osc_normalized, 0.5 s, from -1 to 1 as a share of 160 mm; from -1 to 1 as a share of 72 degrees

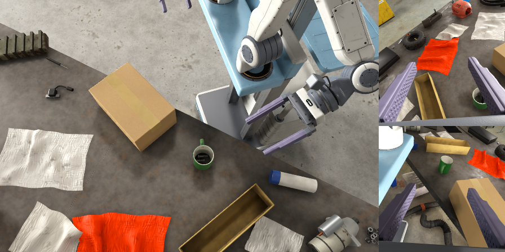R 496 -60 363, 0 89 -45, 98 8 16, 80. L 443 493 474, 89 13 -44, 5 -98 -17, 80. Camera 661 649 1066, -10 -35 -93, -96 29 0

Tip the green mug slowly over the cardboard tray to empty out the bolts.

[0.000, 0.000, 0.000, 0.000, 0.000, 0.000, -1.00, 0.295, 0.163, -0.120, 0.318, 0.257, -0.041, -1.00]
